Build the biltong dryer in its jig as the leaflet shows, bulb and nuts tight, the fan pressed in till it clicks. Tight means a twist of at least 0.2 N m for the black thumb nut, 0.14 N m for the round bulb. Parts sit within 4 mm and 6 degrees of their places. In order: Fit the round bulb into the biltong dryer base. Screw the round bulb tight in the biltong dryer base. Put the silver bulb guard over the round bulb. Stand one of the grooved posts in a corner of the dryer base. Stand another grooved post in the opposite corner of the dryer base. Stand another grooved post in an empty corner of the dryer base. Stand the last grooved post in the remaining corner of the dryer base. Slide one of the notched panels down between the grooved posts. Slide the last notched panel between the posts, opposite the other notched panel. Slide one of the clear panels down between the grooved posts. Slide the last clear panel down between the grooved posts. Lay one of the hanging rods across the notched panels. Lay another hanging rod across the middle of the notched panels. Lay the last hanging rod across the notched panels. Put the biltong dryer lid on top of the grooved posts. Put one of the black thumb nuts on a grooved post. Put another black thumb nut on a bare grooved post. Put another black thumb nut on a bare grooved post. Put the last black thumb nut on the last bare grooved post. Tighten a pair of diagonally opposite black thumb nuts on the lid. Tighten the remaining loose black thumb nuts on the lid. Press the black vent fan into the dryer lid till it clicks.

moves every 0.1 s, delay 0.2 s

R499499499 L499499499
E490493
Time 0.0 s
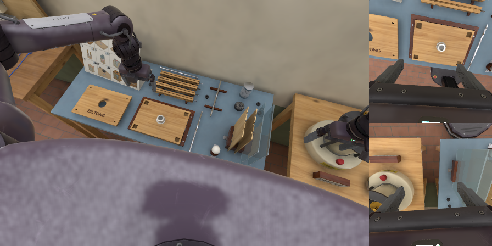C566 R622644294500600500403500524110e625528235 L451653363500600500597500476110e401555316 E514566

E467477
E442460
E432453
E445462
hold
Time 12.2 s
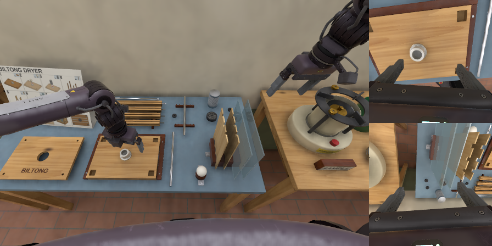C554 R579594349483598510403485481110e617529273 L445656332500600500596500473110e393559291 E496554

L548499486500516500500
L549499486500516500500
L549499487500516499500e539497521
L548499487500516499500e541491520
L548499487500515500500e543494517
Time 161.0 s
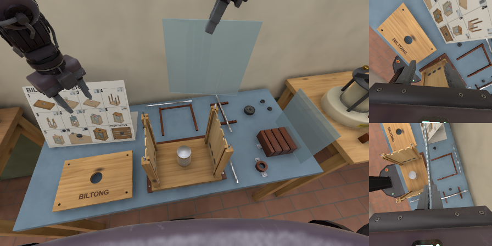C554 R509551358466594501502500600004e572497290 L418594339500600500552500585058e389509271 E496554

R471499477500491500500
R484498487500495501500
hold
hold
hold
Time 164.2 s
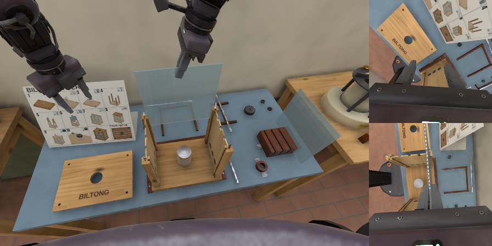C554 R494579347466594495486500599004e577510300 L418594339500600500552500585058e389509271 E496554

R501538498
R502539498
R502539498
R501538498
R501537498
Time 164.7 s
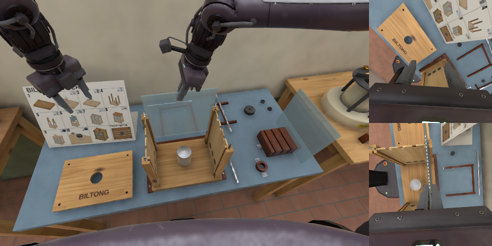C554 R494601347466594496486499599004e578520305 L418594339500600500552500585058e389509271 E496554

R502533499
R501528499
R501520498
R501513498
R502505498
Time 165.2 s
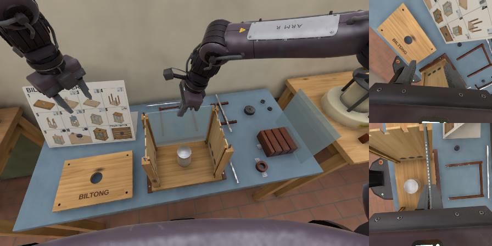C554 R494619347466594495486500599004e577528308 L418594339500600500552500585058e389509271 E496554

hold
hold
hold
R501501499499500500514
hold
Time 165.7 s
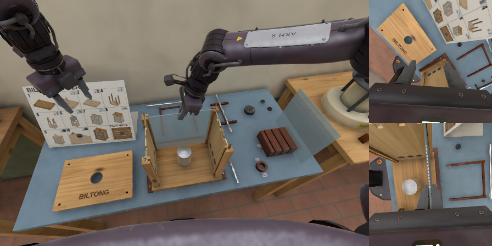C554 R494622347466594496486499599004e577530309 L418594339500600500552500585058e389509271 E496554

hold
R501500499500500500500
hold
R501499499
hold
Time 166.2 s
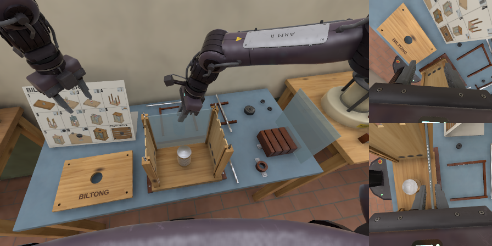C554 R494623347466594495486500599018e576530309 L418594339500600500552500585058e389509271 E496554

hold
hold
hold
R501499500
hold
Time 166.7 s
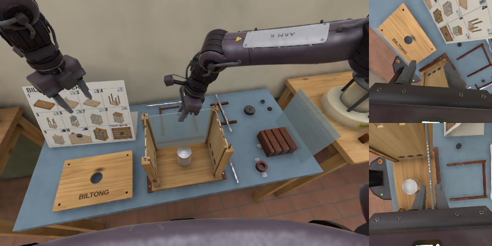C554 R494623347466594495486500599018e576530309 L418594339500600500552500585058e389509271 E496554

hold
hold
R505487499
R511474500e506484493
R516468500500501500500
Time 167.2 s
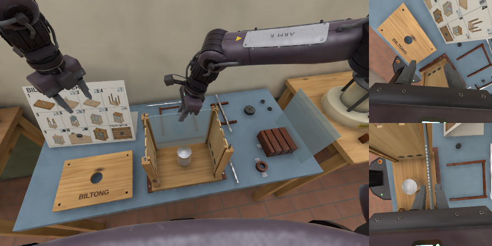C554 R494622347466594495486500599018e576530309 L418594339500600500552500585058e389509271 E496554

R521471496500504500500
R533481491500509500500
R545491486500514500500
R551497483500517500500
R553499482500519500500
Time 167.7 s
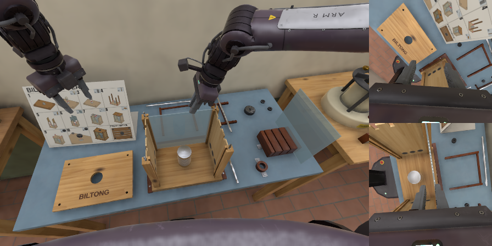C554 R507609345466594499496500600018e587523302 L419594339500600500552500585058e390509271 E496554

R553500483500519500500
R553501484499518500504
R554500487499518499500e534514461
R554500490500519499500e530515459
R555500493500519500500
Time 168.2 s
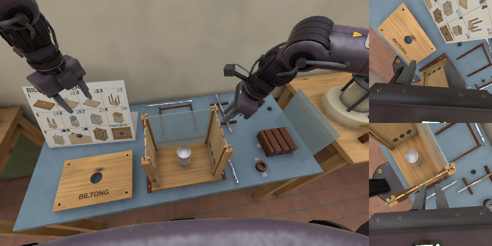C554 R539609336467594512534500594018e615530278 L418594340500600500552500585058e389510272 E496554

R556500495499519500500
R557500498499519499500
R556500501500518499500
R556500504500519499500
R556499506500519499500
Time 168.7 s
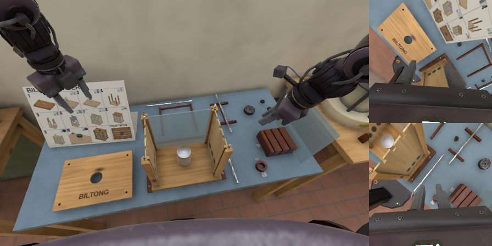C554 R566609334473594521562500578022e625541259 L418594340500600500552500585058e389510272 E496554

R556499509500519499500
R556499512500519499500
R555499516500519499500
R554499518500519499500
R554499518500519499500
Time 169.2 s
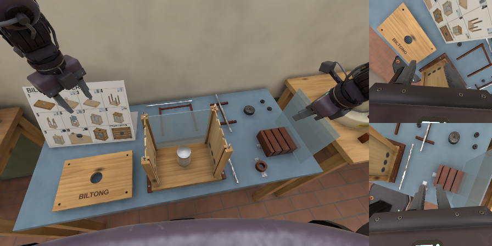C554 R599609340483594530588500548022e628551247 L418594340500600500552500585058e389510272 E496554

R552499518500518499500
R546499516500516499500
R538498513501513499500
R521497508501508499500
R506498502
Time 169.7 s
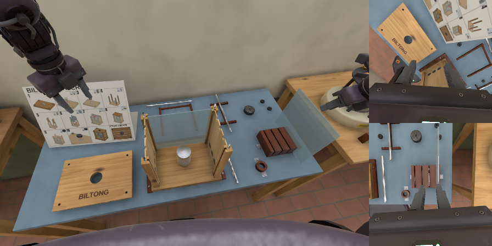C554 R624610347492594533598501521022e627548250 L418594340500600500552500585058e389510272 E496554

R499498500
hold
hold
hold
R498499499
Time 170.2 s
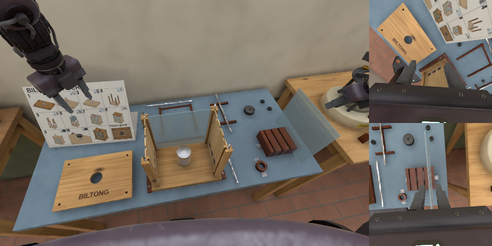C554 R628610349495594534599500516022e627548252 L418594340500600500552500585058e389510272 E496554

R497498499
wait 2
R499499499
hold
R498505501
R497515504
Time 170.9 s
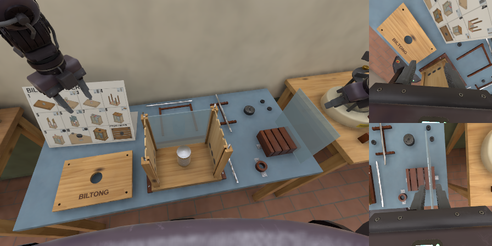C554 R627609349495594534599500516022e627548252 L418594340500600500552500585058e389510272 E496554

R496522506500500499500
R497522507
R498519506
R498516505
R498515504
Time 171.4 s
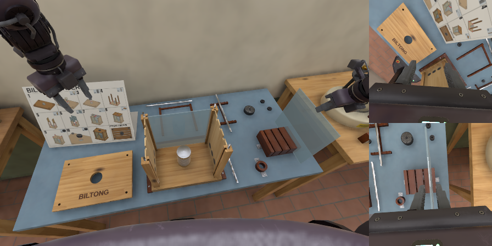C554 R626619352495594534599499516022e626547255 L418594340500600500552500585058e389510272 E496554

R498515504
R498512503
R499505501
hold
hold
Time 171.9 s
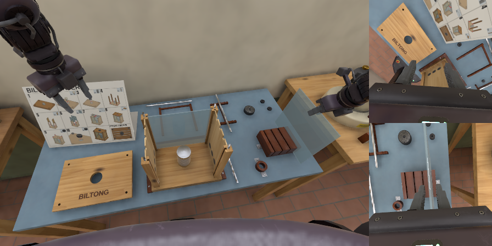C554 R626627355495594534599499516022e626547258 L418594340500600500552500585058e389510272 E496554

R499498498500500500478
hold
R499499499
hold
hold
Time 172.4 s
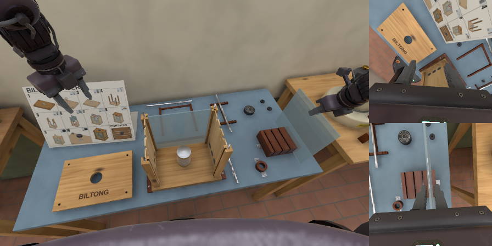C554 R626627355495594534599499516004e626547258 L418594340500600500552500585058e389510272 E496554

hold
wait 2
R499489499
R499479499
R498473500
R498472499
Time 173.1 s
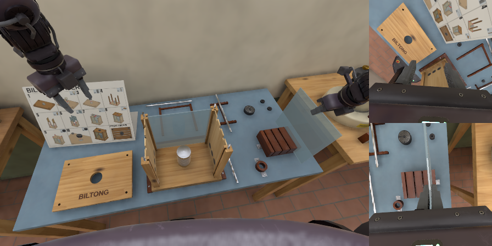C554 R626623355495594533599499516004e626546258 L418594340500600500552500585058e389509272 E496554

R499472498
R500471499
R500467499
R500464499500500501500
R499466499e497488506
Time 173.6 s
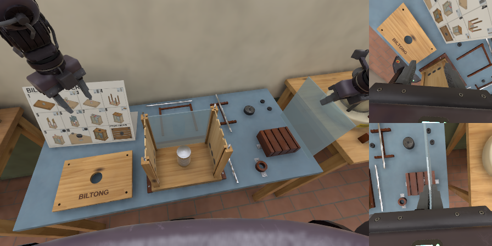C554 R626610355495594533599499516004e626545258 L418594340500600500552500585058e389510272 E496554

R499472499
R499482499
hold
hold
hold
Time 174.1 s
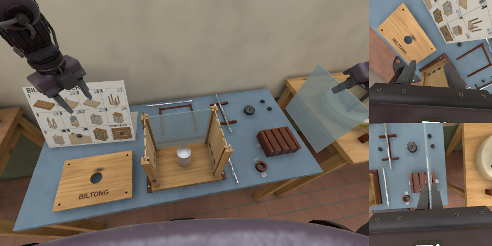C554 R626597355494594533599500516004e625541259 L418594340500600500552500585058e389510272 E496554

B500499500
B503494502
B509484504
R501499500 B516472507
B521462509
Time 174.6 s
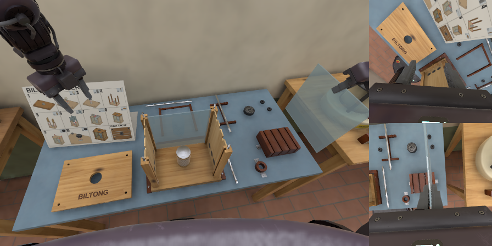C554 R626596355495594534599500516004e627541260 L419594340500600500552499585058e390510273 E496554

B525454511
B528449512
B530447513
R498497497501500500500 B529448513
B527452513
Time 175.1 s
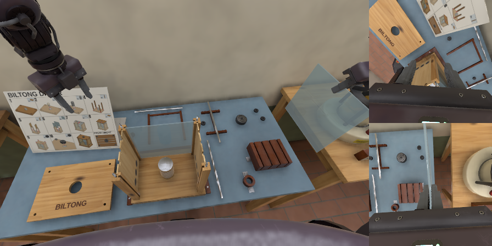C554 R626598355494594533599500516004e624541259 L418594340500600500552500585058e388510272 E496554

B523458511
B519466509
B514475506
B507487503
R497496497
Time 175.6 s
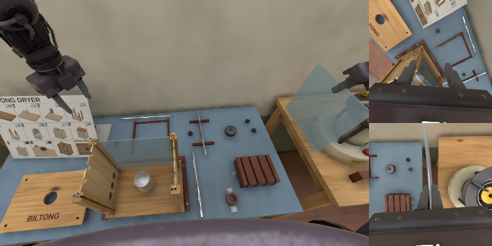C554 R625598355494594534599500516004e623541257 L417594339500600500552500585058e386510270 E496554

hold
hold
hold
hold
hold
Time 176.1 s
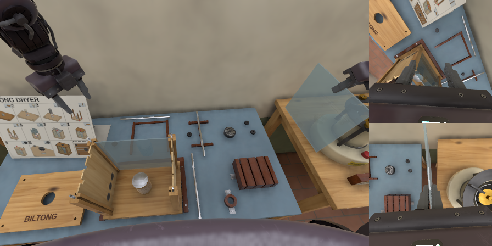C554 R626597355495594534599500516004e626542259 L418594340500600500552500585058e389510272 E496554

hold
hold
hold
hold
R491484499501498500500
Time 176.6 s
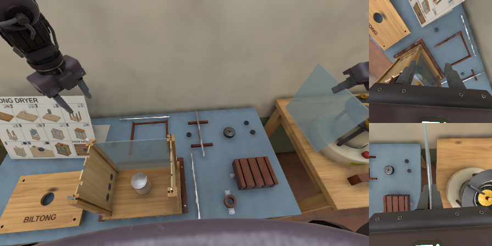C554 R626597355494594534599500516004e625542259 L418594340500600500552500585058e389510272 E496554

R483470500502497500500
R478463501504496500500e497484503
R477463500504496500500e497479499
R477459499504496500500e495475500
R474456498503495500500e493472501
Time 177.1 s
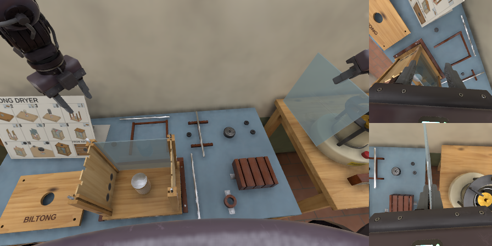C554 R618584356492592538598499522004e624536258 L418595340500600500552500585058e389510271 E496554

R472452500504494500500e491470501
R469451500505494500500e490469500
R466453499505494500500e490473500
R463455497505493501500e490476502
R461459496505492501500e490479502
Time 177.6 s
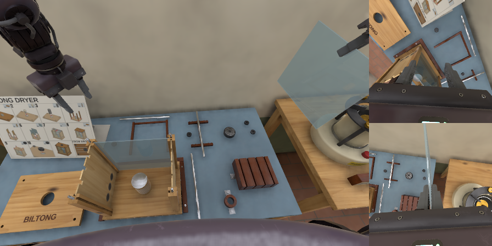C554 R602559356488589543595498532004e620521258 L418594340500600500552500585058e389509272 E496554

R457463496505492500500e490481503
R453468494505491500500e490484503
R450475492504490501500e492487503
R447480489504489501500e493490503
R446485487504489501500e494491503
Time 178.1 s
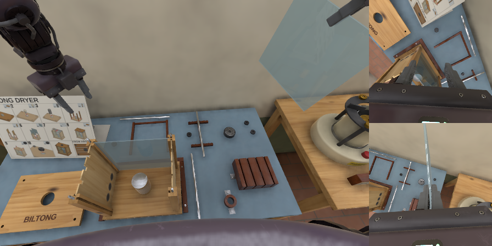C554 R578541354479586547588496547004e616512258 L418594340500600500552500585058e389510272 E496554

R447489485504489501500e493492504
R447492483503488500500e493492505
R447494481502488500500e492491507
R447496480502488500500e493495512
R447498478502488500500
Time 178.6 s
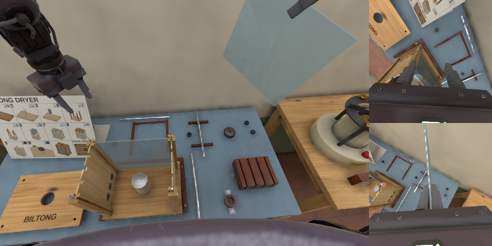C554 R549536347469583546576493564004e613508260 L418594340500600500552500585058e389510272 E496554

R449499476501488500500
R450498474500488500500
R450499473500488500500
R451499471500488499500
R452499470500488499500e482490517
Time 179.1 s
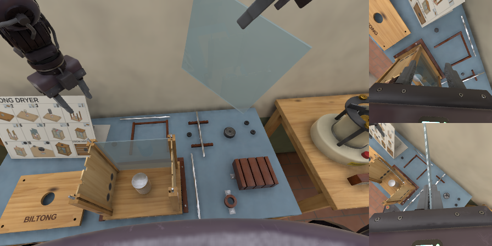C554 R521536335459583539560492580004e607504266 L418595340500600500552500585058e389510272 E496554

R453500469499488499500e480490517
R455502467499487498500
R457502466499487497500
R457503464498488497500
R458505463498488497500
